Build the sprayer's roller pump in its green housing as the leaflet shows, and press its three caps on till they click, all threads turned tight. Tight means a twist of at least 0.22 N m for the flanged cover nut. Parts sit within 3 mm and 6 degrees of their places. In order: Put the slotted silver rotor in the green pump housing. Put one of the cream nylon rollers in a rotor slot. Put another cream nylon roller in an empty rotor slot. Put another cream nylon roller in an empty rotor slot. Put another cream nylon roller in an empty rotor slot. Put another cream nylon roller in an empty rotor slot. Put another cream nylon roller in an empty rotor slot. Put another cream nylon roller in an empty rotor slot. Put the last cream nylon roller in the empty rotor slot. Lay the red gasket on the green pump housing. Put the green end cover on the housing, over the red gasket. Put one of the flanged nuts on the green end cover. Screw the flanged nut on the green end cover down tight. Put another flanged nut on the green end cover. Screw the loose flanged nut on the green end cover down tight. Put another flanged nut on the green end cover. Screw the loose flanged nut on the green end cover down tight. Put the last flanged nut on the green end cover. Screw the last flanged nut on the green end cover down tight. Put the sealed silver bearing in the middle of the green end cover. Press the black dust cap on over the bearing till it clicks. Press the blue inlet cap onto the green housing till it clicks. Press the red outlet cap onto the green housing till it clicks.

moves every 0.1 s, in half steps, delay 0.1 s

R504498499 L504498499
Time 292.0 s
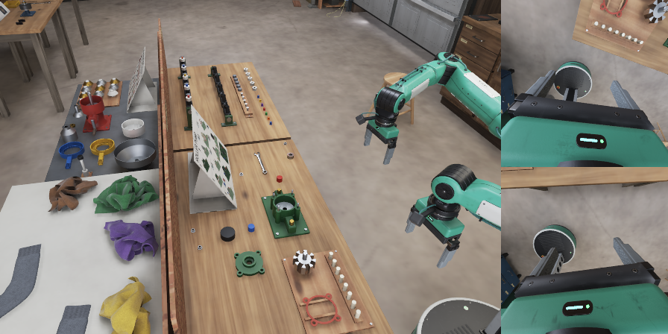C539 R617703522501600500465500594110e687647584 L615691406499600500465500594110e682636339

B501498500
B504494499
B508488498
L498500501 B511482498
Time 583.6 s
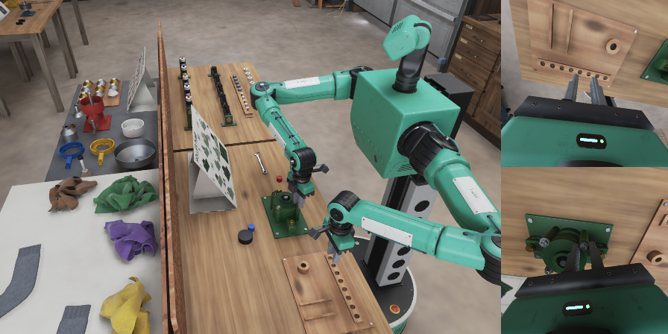C539 R549751505501600500565500424020e516679590 L567736432500600501473499596024e640663377

R503498503500396500500e499480493
R501498502500420500500
R501498502500462500500
hold
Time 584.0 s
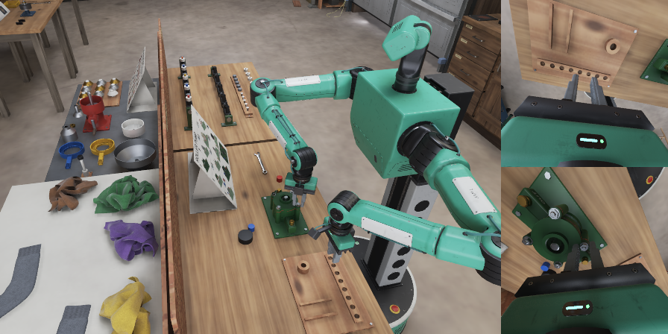C539 R549751505501600500598500480020e515676589 L567736432500600501473499596024e640663377

hold
R500498503500502500480
hold
hold
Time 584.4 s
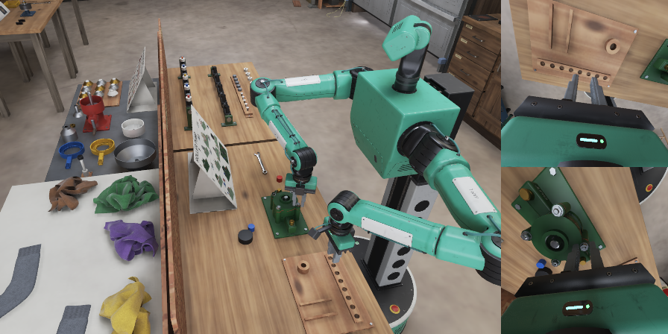C539 R549751505501600501598499481013e515676589 L567736432500600501473499596024e640663377

hold
R503500503500506500500
R503500503500542500500
R503500503500582500500
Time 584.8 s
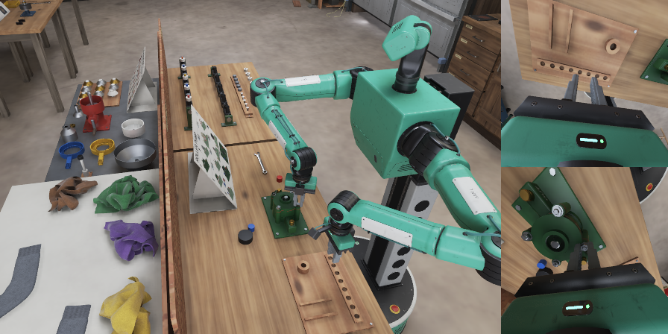C539 R549751505501600501597500475012e516677590 L567736432500600501473499596024e640663377

R503500503500596500500
R503500503500598500500
R504500502500600500500e502512499
R504500502500600500500
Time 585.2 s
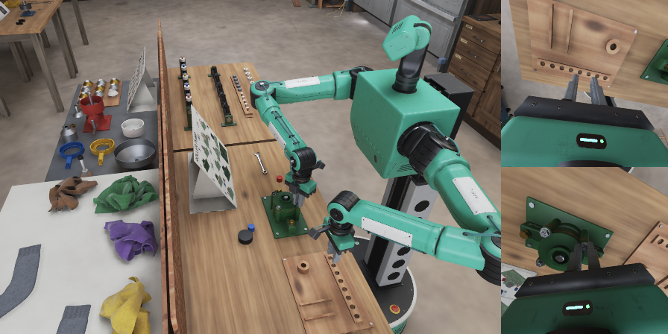C539 R549751505501600501555500416012e516680590 L567736432500600501473499596024e640663377

R504500502500600500500
R504500502500600500500
R503500500500600500500
R503500500500600500500
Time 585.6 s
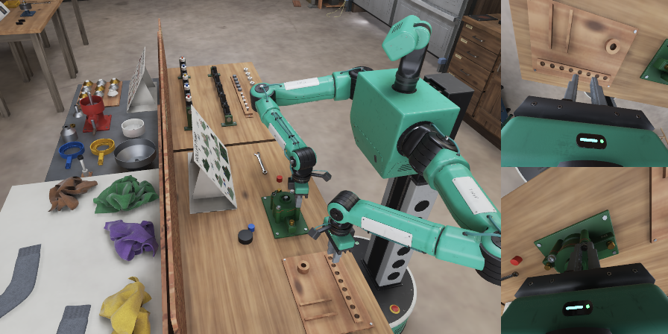C539 R549751505501600500481501402012e516684591 L567736432500600501473499596024e640663377

R503500500500600500500e503516500
R503500500500600500500
R503500500500600500500
R503500500500600500500
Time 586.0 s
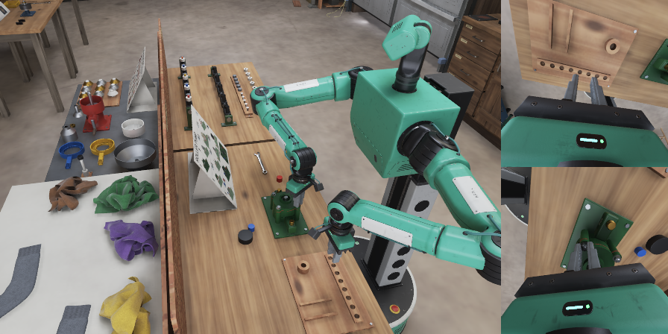C539 R549751506501600501418501443012e517688592 L567736432500600501473499596024e640663377

R503500500500600500500
R503500500498600501500e504520502
R503500500498600501500
R501500502500600500500
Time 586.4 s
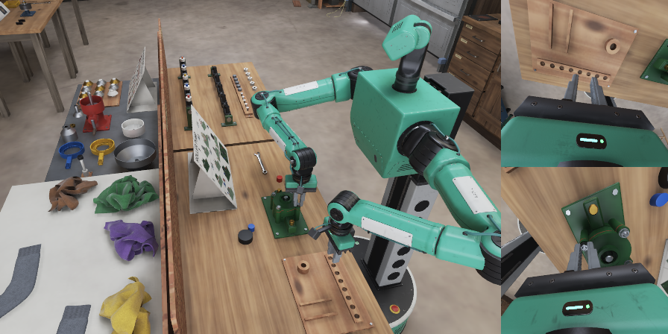C539 R549751506500600501401500517012e518693592 L567736432500600501473499596024e640663377

R501500502500600500500
R501500502498600501500
R501500502498600501500e507524502
R501500502500600500500
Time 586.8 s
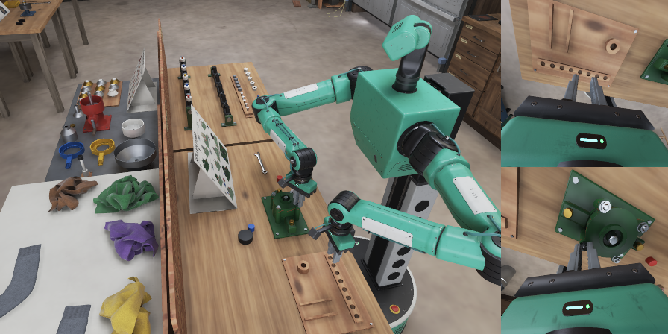C539 R549752505500600501441500581012e519699593 L567736432500600501473499596024e640663377

R501500502500600500500
R501500502498600501500
R501500502498600501500e511530501
R501500502500594500500
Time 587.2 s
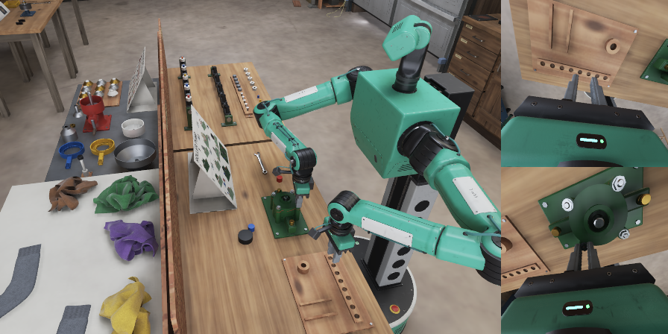C539 R549752505500600500513499599012e522706593 L567736432500600501473499596024e640663377

R501500502500560500500
hold
hold
hold
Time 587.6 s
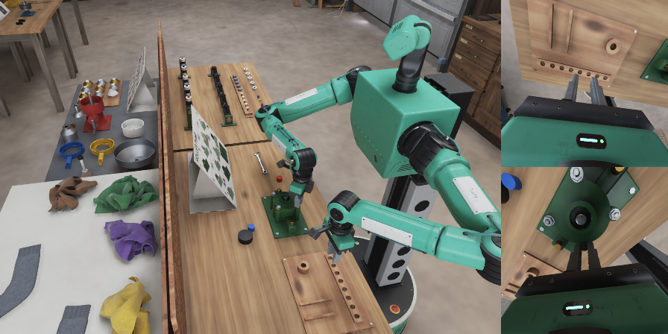C539 R550752505501600501546499589013e523708593 L567736432500600501473499596024e640663377

R500500503500502500511
hold
hold
hold
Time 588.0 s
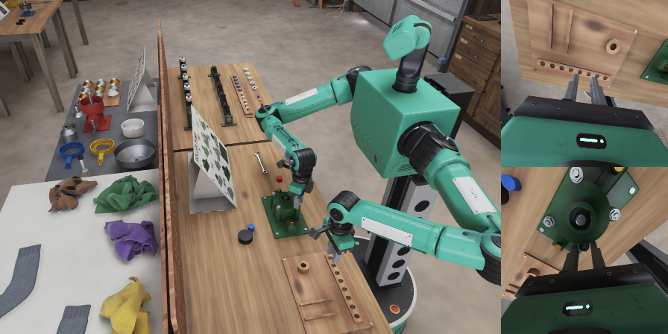C539 R549752505501600501547499588024e523709593 L567736432500600501473499596024e640663377

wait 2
R503474503
R503456503
R501468502
hold
